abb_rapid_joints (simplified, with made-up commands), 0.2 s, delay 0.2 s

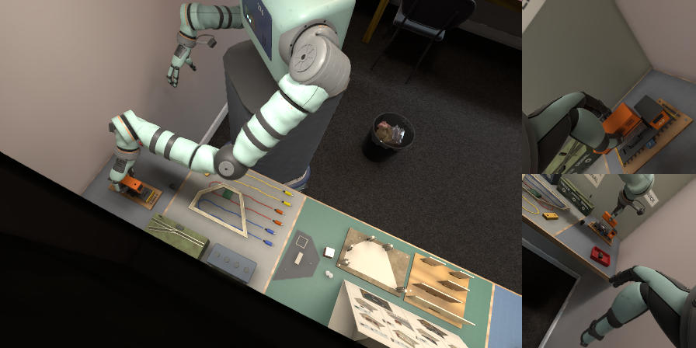R joints -18 15 -13 142 44 -94 20, 283 -182 123, 0 0 -100, 90 43 0, 81, tips 13 -10 103, 18 89 104, 3 90 105. L joints 48 18 -43 75 41 -112 122, 568 133 106, 0 0 -100, -76 -65 0, 23, tips 13 -22 104, 17 -57 105, 3 -58 105. Torso joints 272. Base. Camera 370 576 932, -21 -34 -92, -91 41 6
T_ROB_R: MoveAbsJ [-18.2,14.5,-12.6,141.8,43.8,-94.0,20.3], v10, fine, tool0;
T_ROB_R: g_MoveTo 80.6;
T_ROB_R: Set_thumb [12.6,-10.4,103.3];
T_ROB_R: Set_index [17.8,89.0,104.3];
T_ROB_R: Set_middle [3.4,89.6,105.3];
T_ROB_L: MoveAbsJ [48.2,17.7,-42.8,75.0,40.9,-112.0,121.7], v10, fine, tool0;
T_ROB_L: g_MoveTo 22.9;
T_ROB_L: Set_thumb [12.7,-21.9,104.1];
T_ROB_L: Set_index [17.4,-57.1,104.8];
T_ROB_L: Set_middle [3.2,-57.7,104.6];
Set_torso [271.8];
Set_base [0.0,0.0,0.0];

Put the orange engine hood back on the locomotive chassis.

T_ROB_L: MoveAbsJ [48.2,17.6,-43.4,73.9,40.2,-110.4,121.4], v30, fine, tool0;
T_ROB_L: g_MoveTo 8.5;
T_ROB_L: Set_thumb [13.8,-36.9,100.0];
T_ROB_L: Set_index [17.0,-47.7,102.0];
T_ROB_L: Set_middle [3.4,-52.4,102.9];
Set_base [0.0,0.1,0.0];
